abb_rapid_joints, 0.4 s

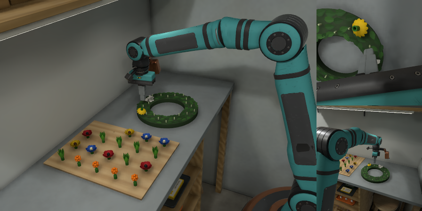R joints -5 14 93 0 73 77, 789 58 71, 0 0 -100, 95 30 0, 0. Camera 36 915 692, 53 -68 -51, -80 -60 -4
MoveAbsJ [-4.6,14.2,92.7,0.0,73.0,76.9], vmax, fine, tool0;
g_MoveTo 0.0;

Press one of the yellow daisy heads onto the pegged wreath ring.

MoveAbsJ [-2.3,13.4,92.8,9.9,73.5,64.9], vmax, fine, tool0;
g_MoveTo 30.0;
